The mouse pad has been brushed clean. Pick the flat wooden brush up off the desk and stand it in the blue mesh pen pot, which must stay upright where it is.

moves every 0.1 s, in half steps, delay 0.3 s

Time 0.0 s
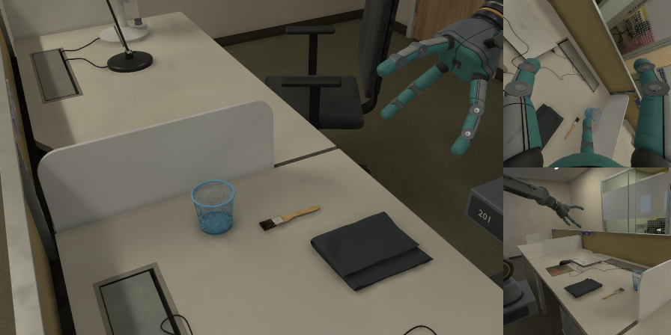C534 R552581408428554457435467569142t500418647i571541647m429541647e664531474

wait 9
R498500503t500501500i499500500m501500500
R492508514504500498500t500512500i490494500m510494500
R480518528510502495500
R468532548517502492500t500510499i491495499m509495499
R455546564522504488500t500507499i491495499m509495499
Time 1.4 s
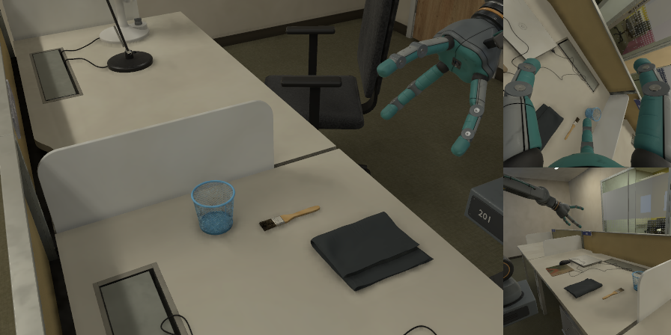C534 R552581408428554457435467569142t500419647i570540647m430540647e664531473

R446560579525504483500t500506500i490495500m510495500
R439572589527502479500t500505500i490494500m510494500
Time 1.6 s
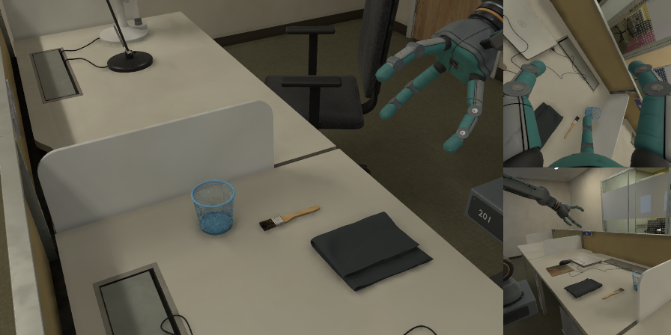C534 R550583411429558460435466568123t500430647i560535647m440535647e662531472

R436578595525500478500t500506500i489494500m511494500
R435584596524500477500t500507500i490494500m510494500
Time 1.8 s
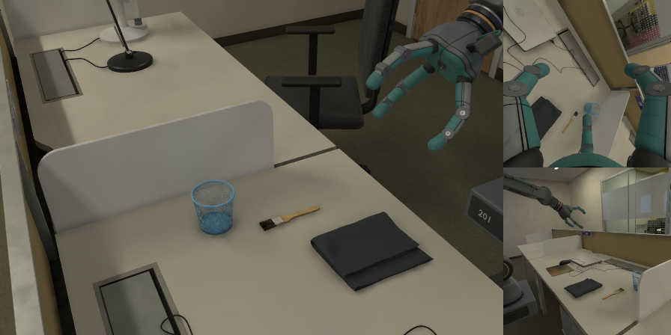C534 R547586416430562464434465566115t500434646i556532646m444532646e659530470

R435588594521498478500t500508500i490494500m510494500
R437594590517498477500t500509500i490494495m510494495
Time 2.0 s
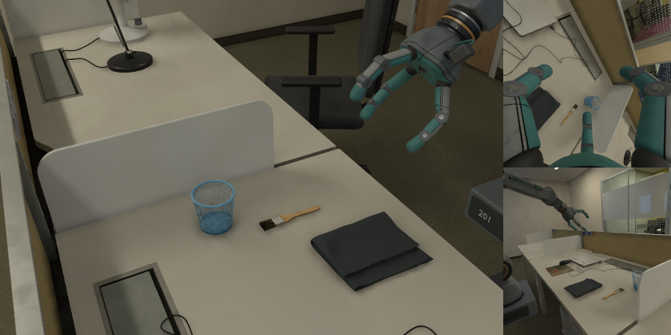C534 R541594425435570470432464563100t500438646i548528647m452528647e654530468

R439598587514498478500t500509500i490494492m510494492
R440600585511500479500t500509500i489494487m511493487
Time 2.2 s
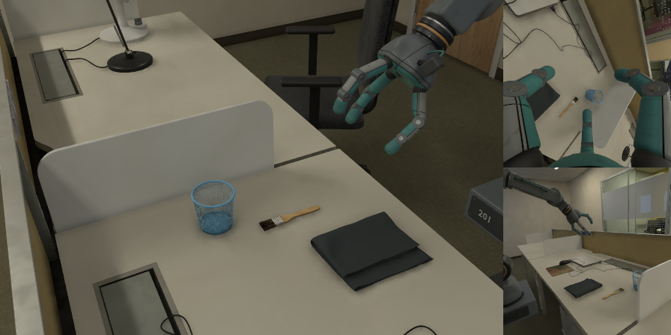C534 R537599431438574473430464562090t500441646i544525647m456525647e647531467

R442604582508500479500t500511495i496497494m504497494
R444608578507502478500t500512492i496498494m504498494
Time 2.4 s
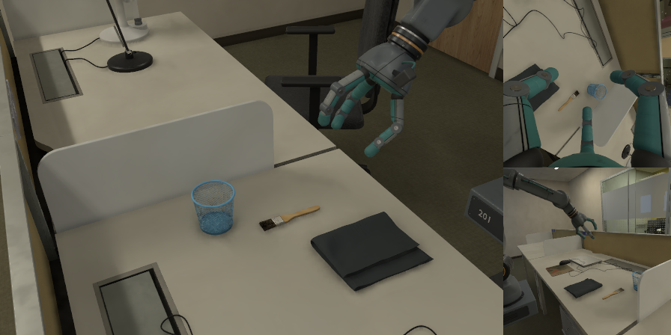C534 R532607438444579476427466559076t500447646i537521644m463521644e639532466

R444610574504502479500t500512489
R447614570503504480500t500509494i497498498m503499498
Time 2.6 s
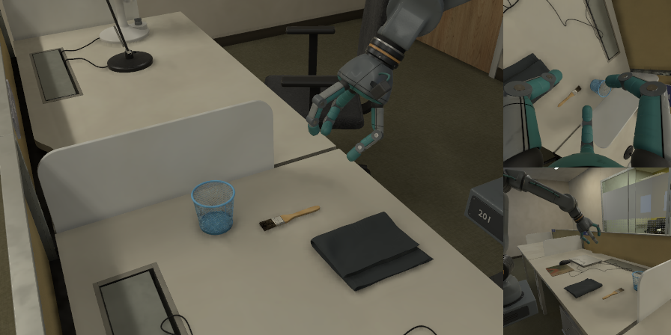C534 R526618446450584478424470558059t500455645i529517635m471517635e630534466

R448618564500506481500t500508499i491495495m509495495
R451620559500508481500t500499501i501500500m499500500
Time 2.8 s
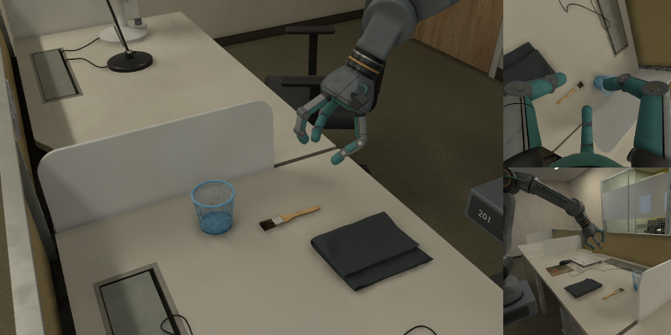C534 R523624451454586480423473558054t500462640i529517634m471516634e621536467

R456624552501508484500t500500496i502501500m498501500
R457626546502506485500t500499497i504503502m496502502
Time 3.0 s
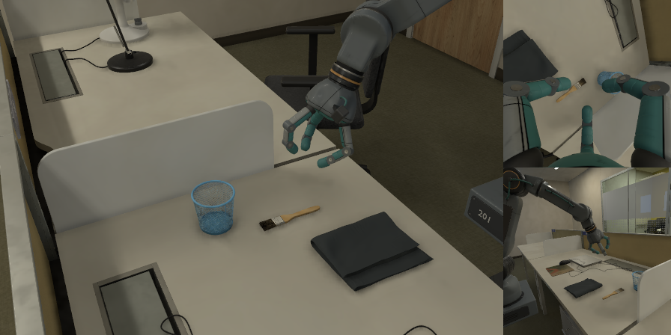C534 R519634457459589480422477558047t500468636i527516633m473516633e611540469

R462622538505504489500t500500498i502501501m498501501
R467616531505502492500t500500499
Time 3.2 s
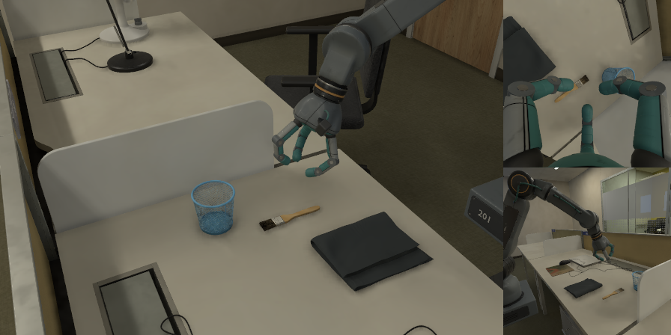C534 R515643461463591481422481560043t500468637i525514631m475514631e603545471

R472606522506500494500
R477594514507498497500
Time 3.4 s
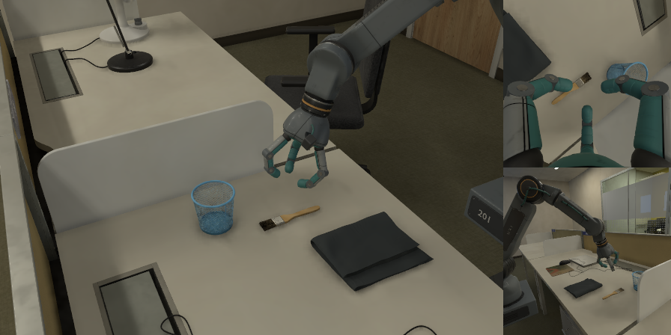C534 R511656466468593482422485561047t500468634i527516632m473516632e595551473

R483580508506498499500
R488564504506496499500
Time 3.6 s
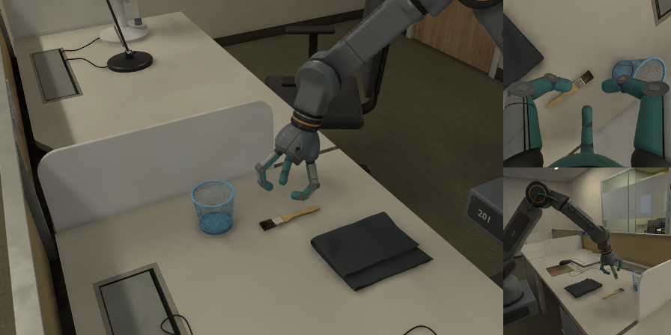C534 R508665468470594484422485561047t500468633i527516633m473516633e588556474

R492546502
R494528501
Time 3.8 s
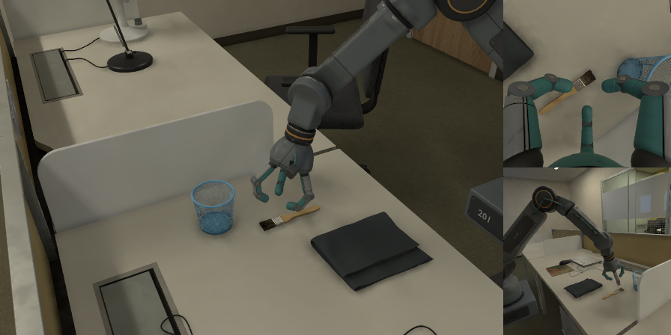C534 R507671469470594485422485561047t500468633i527516633m473516633e584561474

R497514501
R500504500502500501500
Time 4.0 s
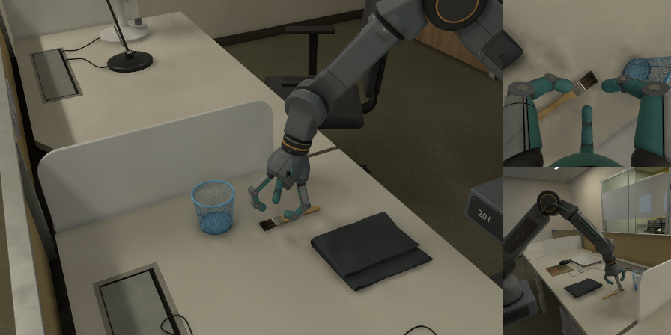C534 R506676469471595486421485560047t500468633i527516633m473516633e581564474

hold
hold
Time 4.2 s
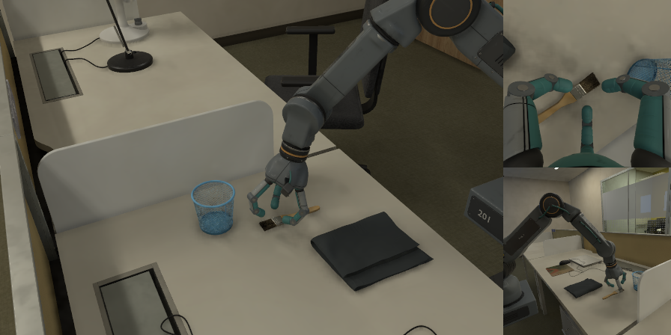C534 R506679469471595486421484559047t500468633i527516633m473516633e580565474

hold
hold
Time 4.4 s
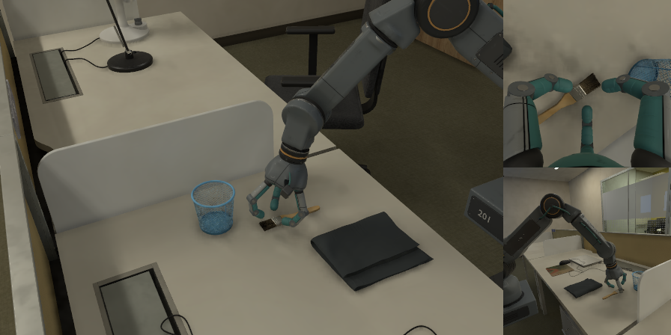C534 R506679469471595487421484559047t500468633i527516633m473516633e580565474

hold
hold
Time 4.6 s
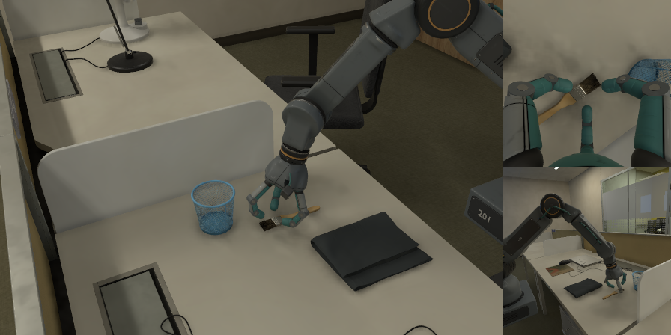C534 R506679469471595487421484559047t500468633i527516633m473516633e580565474

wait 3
R499502502
R499504502
R498508503
R498508503
R498508503500498500500
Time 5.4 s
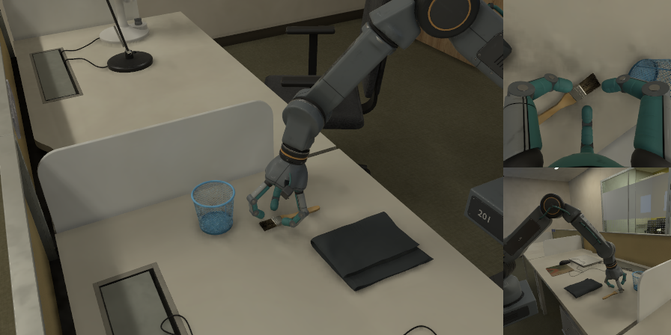C534 R505679469471595487421484559047t500468633i527516633m473516633e580565474

R498508503
R499510502
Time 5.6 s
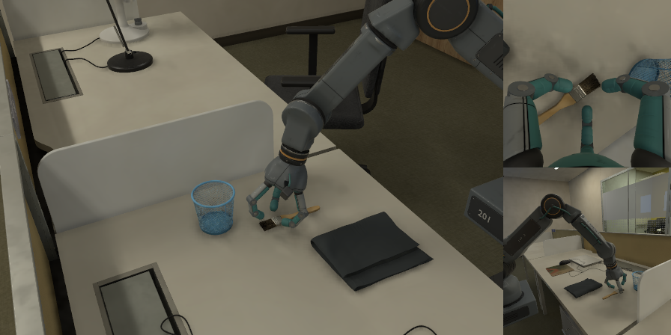C534 R505680469471595487421484559047t500468633i527516633m473516633e580566474

R500512500
R500512500
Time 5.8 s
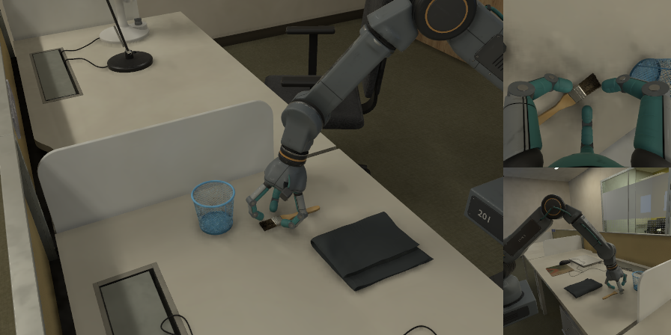C534 R505681470471595487421484559047t500468633i527516633m473516633e579566474

R501512498
R503514499
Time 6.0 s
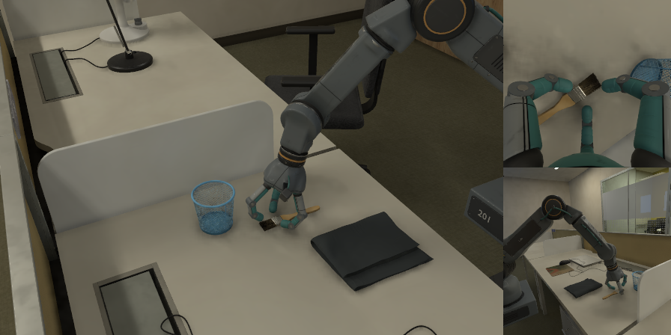C534 R505682470471595487420484558047t500468633i527516633m473516633e579567474

R503514499
R500498500
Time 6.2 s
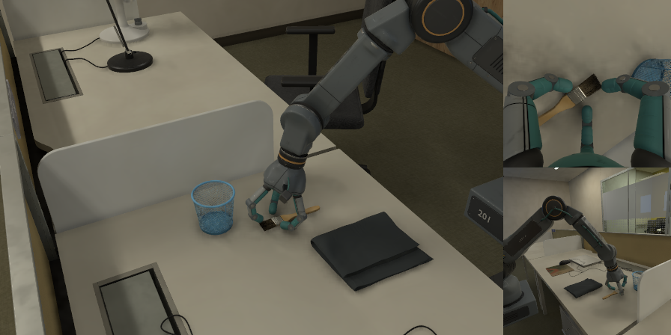C534 R505683470471595487420484558047t500468633i527516633m473516633e578568474

R500496500
R500496500t500498501
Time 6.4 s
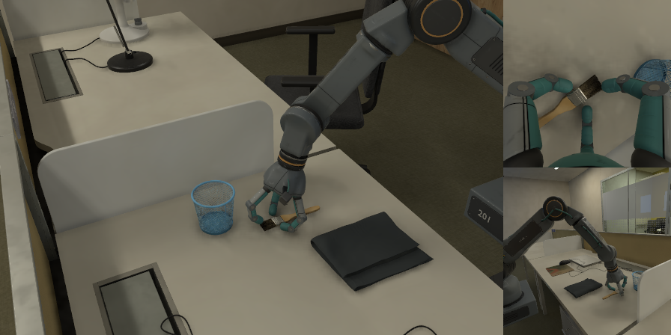C534 R505684470471595486420484558047t500469632i527516633m473516632e578568474

Rm499500501
hold
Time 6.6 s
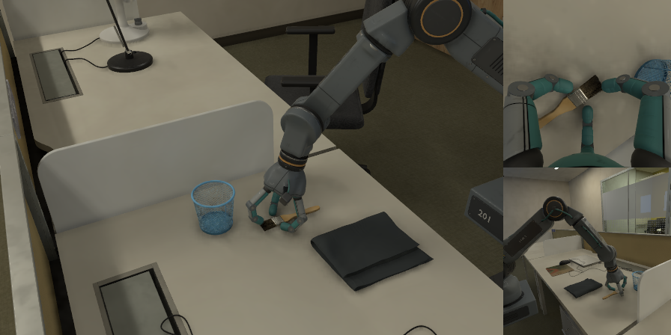C534 R505684470471595487420484558047t500469632i527516633m473516632e578568474

Rt500499501
Rt500507500i494496500m506496500
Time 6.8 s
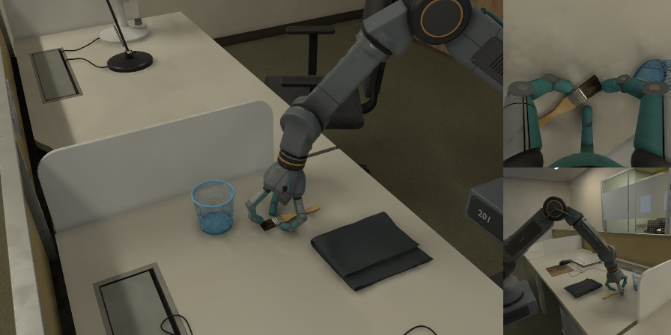C534 R505683470471595487420484558048t500468633i527516633m473516633e578568474

R502500501t500512500i489494500m510494500
R502502501m511494500
R502504501t500505500i495497500m505497500
Rt500499499i499500499m501499499
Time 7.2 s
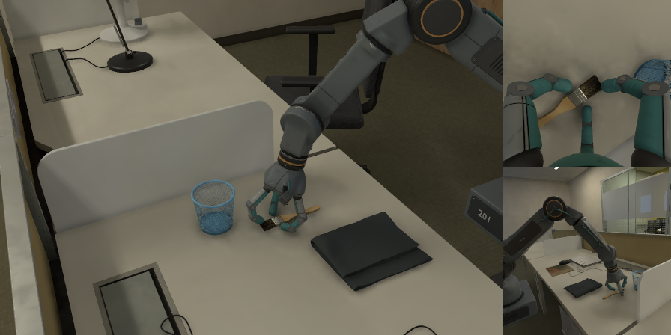C534 R505683470471595487420484558037t500474633i523513633m477513633e578568474

R500504500t500502497i497498497m504496496
Rt500504497i494496496m507494495
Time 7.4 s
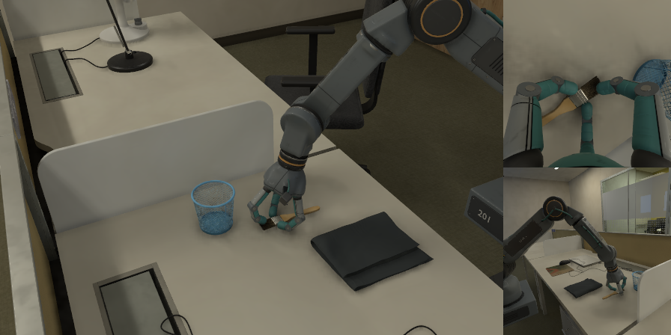C534 R505684470471595487420484558028t500477633i518510633m481512634e578568474

Rt500506497i493496495m508493494
Rt500507498i494497497m508492495
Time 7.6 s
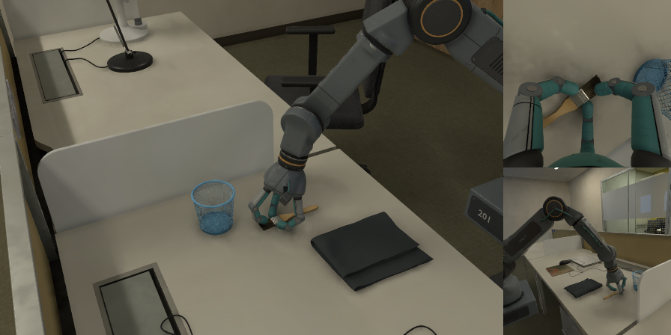C534 R505684470471595487420484558028t500477632i518510632m481512633e578568474

Rm507491495
hold
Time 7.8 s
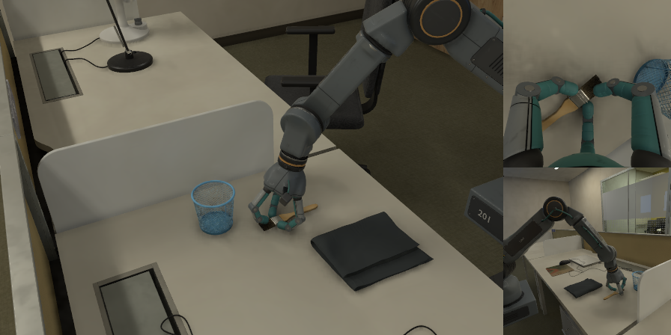C534 R505684470471595487420484558024t500477631i514508630m482513632e578568474

hold
R500498500
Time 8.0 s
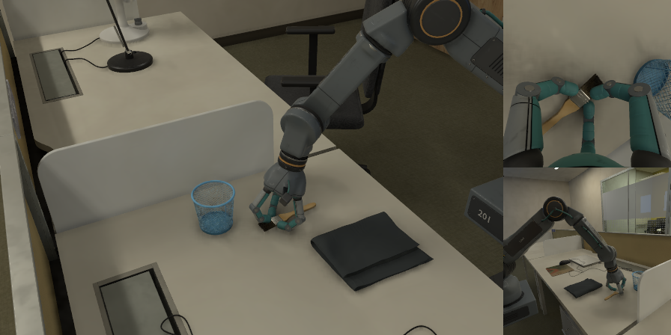C534 R505684470471595486420484558021t500478632i511506628m483513632e578568474

R500486500498500503500m506489495
R500466500497500505500
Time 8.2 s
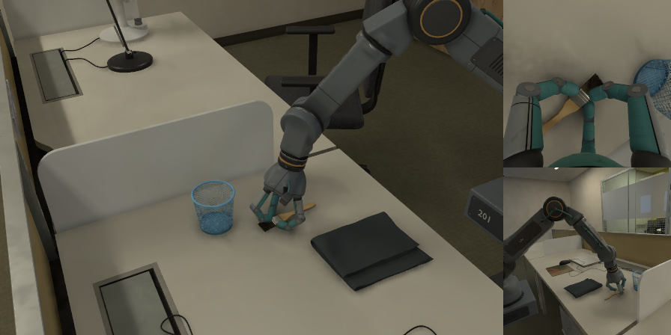C534 R505684470471595486420484558020t500478632i510506627m484513632e578568474

R497438501489502510500
R493416503480502513500i501500501m504490495
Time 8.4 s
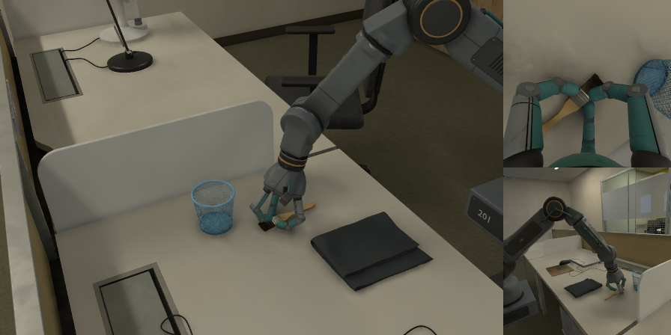C534 R505683470471595486420484558020t500477633i509506627m484513632e578568474

R491408504469504516500t500506497i502501502m503490496
R488410504463504517500m502490496
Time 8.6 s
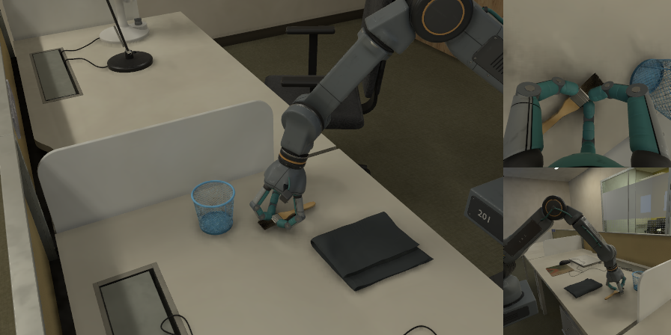C534 R505680470469594485421483559020t500477633i509506627m484513633e580565475

R483416504458502521500t500505497
R479420503458502526500m503492496
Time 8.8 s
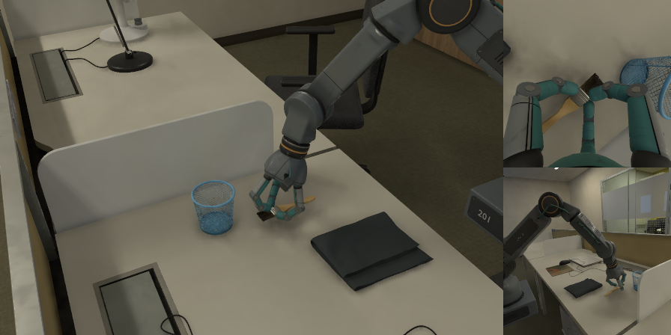C534 R504671470464590476422485561021t500477633i511506629m483512633e583562477

R476424504459504531500
R474426505462506535500m505492496
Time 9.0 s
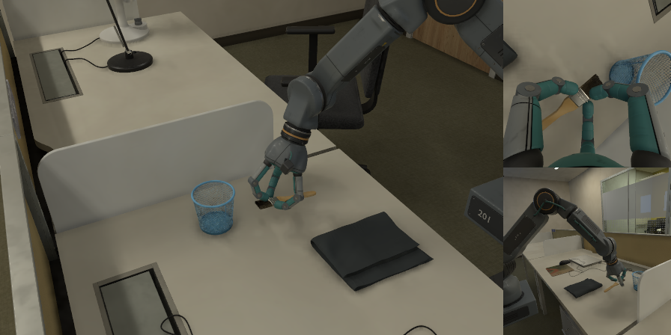C534 R503666470460586469423488563022t500477633i511506629m481511633e586559480

R472432504465506537500t500507496
R469434504468508539500i500500499m506492495
